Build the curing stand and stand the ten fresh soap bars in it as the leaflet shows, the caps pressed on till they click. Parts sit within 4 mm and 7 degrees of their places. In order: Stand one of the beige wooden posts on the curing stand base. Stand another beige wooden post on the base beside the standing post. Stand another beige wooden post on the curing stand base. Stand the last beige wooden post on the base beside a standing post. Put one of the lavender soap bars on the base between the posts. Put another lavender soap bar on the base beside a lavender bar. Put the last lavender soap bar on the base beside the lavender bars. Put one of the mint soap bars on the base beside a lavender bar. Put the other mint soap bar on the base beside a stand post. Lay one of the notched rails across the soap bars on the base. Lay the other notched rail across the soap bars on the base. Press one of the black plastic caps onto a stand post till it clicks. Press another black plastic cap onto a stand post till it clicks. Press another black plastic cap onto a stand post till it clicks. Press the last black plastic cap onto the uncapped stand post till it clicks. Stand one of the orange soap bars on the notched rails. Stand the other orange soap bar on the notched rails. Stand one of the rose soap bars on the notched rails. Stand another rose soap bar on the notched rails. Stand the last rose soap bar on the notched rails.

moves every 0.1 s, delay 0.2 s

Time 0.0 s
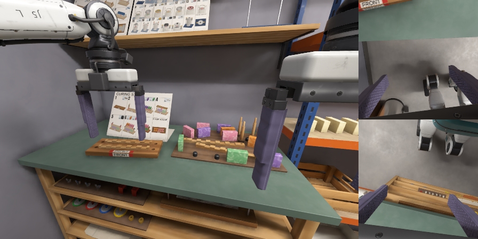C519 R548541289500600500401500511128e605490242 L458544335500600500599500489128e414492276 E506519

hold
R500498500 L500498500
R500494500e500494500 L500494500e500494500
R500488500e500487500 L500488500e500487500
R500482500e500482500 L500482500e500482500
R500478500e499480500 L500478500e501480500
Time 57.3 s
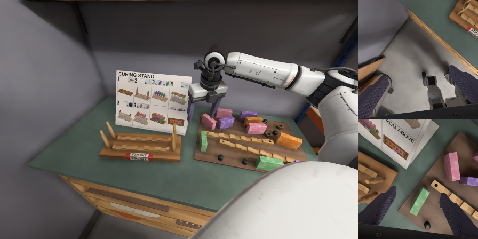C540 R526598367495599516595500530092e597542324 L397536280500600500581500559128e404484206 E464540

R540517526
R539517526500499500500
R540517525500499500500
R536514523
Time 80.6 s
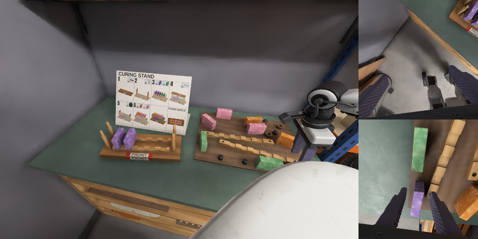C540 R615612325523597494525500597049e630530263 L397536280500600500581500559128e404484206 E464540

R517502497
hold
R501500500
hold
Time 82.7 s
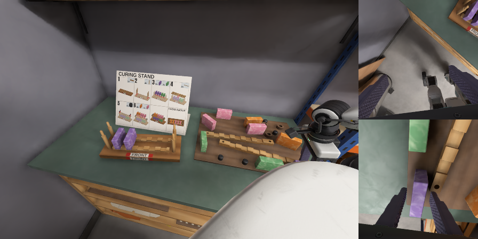C540 R625624322527596493527500596049e630530262 L397536280500600500581500559128e404484206 E464540

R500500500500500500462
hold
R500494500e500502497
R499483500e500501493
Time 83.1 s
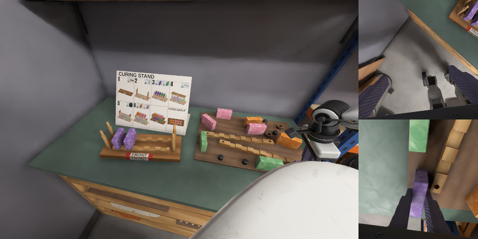C540 R625624322526596493527500596024e630530262 L397536280500600500581500559128e404484206 E464540

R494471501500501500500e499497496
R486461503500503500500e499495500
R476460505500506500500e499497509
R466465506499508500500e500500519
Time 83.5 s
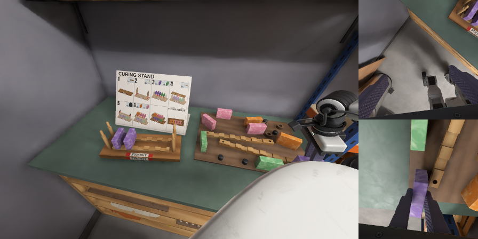C540 R623615323526596493528500596025e630529260 L397536280500600500581500559128e404484206 E464540

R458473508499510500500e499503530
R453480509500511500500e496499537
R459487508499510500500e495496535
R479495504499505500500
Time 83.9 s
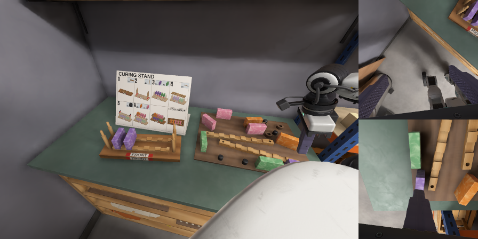C540 R607600326525596489540500592000e629529267 L397536280500600500581500559128e404484206 E464540

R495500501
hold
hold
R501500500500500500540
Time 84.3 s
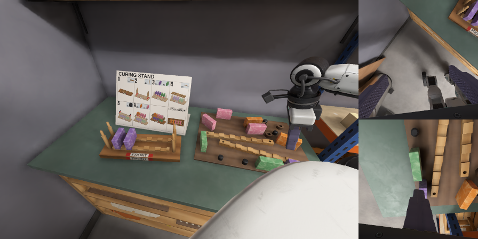C540 R599598327525596487546500589000e628528276 L397536280500600500581500559128e404484206 E464540

R508498499500498500540
R517500497500496500540
R526513496500494500540
R532526495500492500536
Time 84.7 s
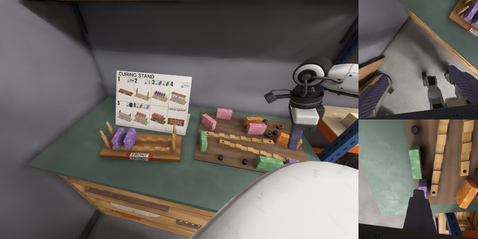C540 R602598327525596488544500590002e628528275 L397536280500600500581500559128e404484206 E464540

R531529495500492500500
R527526496501494500500e501499484
R521520497501495500500e501502488
R515514498500496500500
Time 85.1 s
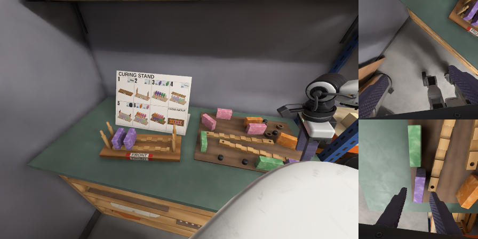C540 R615609325526596490534501594049e629526266 L397536280500600500581500559128e404484206 E464540

R508507499
hold
hold
hold
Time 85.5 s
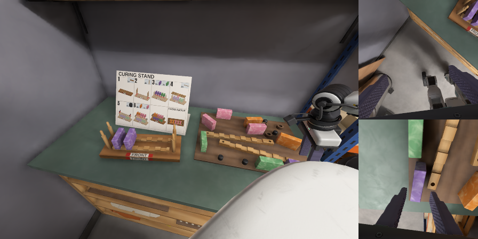C540 R620614324526596491530500595049e629526263 L397536280500600500581500559128e404484206 E464540

R498506498
R496513497500501500500
R497519499
R499522500
R500518500
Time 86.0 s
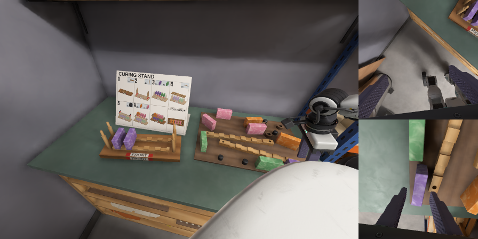C540 R619618323526596491531500595049e629526264 L397536280500600500581500559128e404484206 E464540

R500512500
hold
R500501500
hold
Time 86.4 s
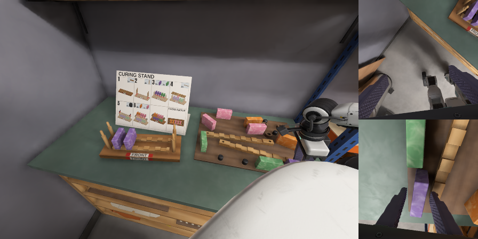C540 R619625323526596491531500595049e629527267 L397536280500600500581500559128e404484206 E464540

hold
R500500500500500500460
R500500500500500500460
R500500500500501500460
Re501504498
R500500500500500500468
hold
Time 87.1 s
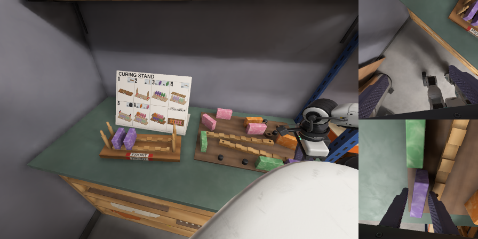C540 R619625323526596491532500595032e629527267 L397536280500600500581500559128e404484206 E464540

R500493500
R499481500
R496468501500499500500
R491457501500497500500e500496489
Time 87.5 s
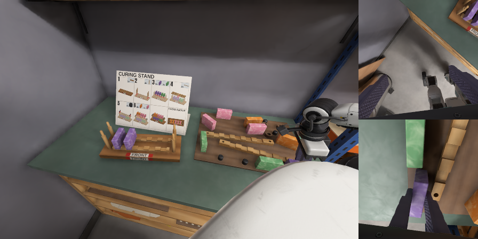C540 R619623323526596491532500595024e629528266 L397536280500600500581500559128e404484206 E464540

R483453503500494500500
R474455506500491500500
R466461508499488499500
R458469509499486499500
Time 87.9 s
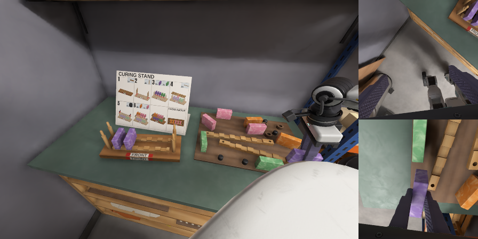C540 R615606324526596493527500596024e629526262 L397536280500600500581500559128e404484206 E464540

R453476510500485500500e496499532
R449483511500484501500e494506540
R447489511499483501500e491514548
R447492512500482500500
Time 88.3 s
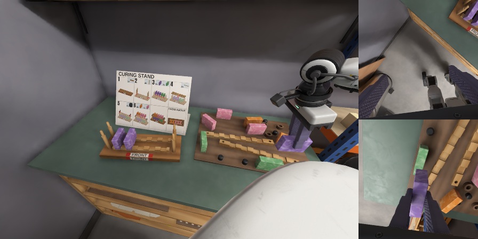C540 R597591328528596499506500600024e628525272 L397536280500600500581500559128e404484206 E464540

R447495512500482500500
R446498512500483501500
R454500510500485501500
R468501507500490500500
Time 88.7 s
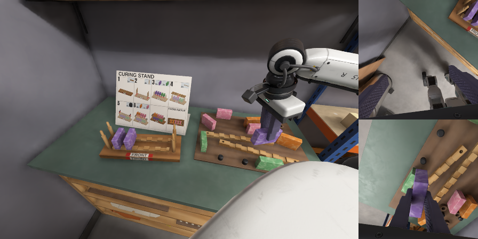C540 R574587333528596506479500598024e622532295 L397536280500600500581500559128e404484206 E464540

R478501504500493500500
R481500504500493501500e486505516
R481499504500493501500e487499514 Le499499499
R478500505500493500500e484499516
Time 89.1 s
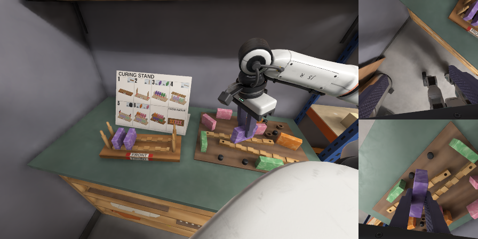C540 R558588336526596510463500593024e612539311 L397536280500600500581500559128e404484206 E464540

R464500508501489500500e472499526 Le500501500
R451501510500484500500
R446500511500482500500e456498531 Le500501500
R446501510500482501500e456491525
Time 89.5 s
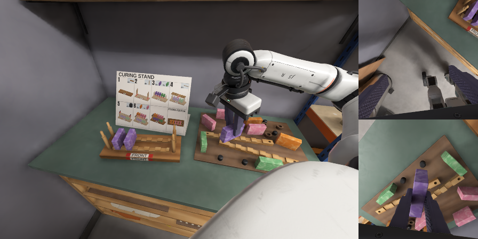C540 R547588338524596514451500587024e603540320 L397537280500600500581500559128e404485206 E464540

R446500511500482501500e458482520
R445500511500482501500e459477516
R445500511501482501500e459477512
R445500511501482501500e458485510
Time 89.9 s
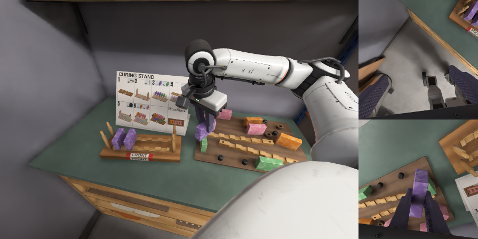C540 R523588343520596519429501571024e583535332 L397537280500600500581500559128e404485206 E464540

R445501511500482501500e458493508
R445502511500483501500
R445504511500483502500
R445507510500482502500
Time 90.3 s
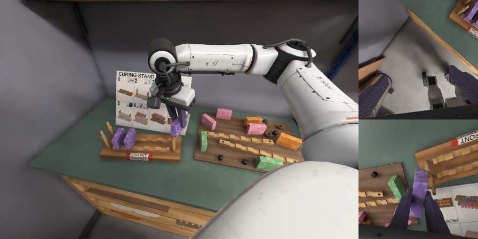C540 R498589348515596524413501549024e563528336 L397536280500600500581500559128e404485206 E464540

R447512510501482501500
R449518510501483501500
R455527509500485501500
R463535507500488501500
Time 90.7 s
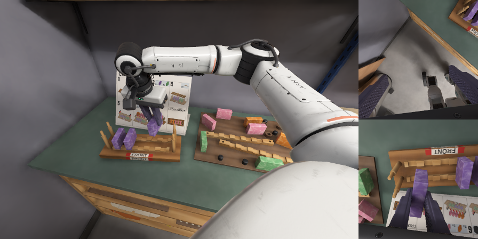C540 R474592352508596527403501524024e544529337 L397536280500600500581500559128e404485206 E464540

R477536504500493501500
R489532502500496501500
R497525501
R500517500500500501500
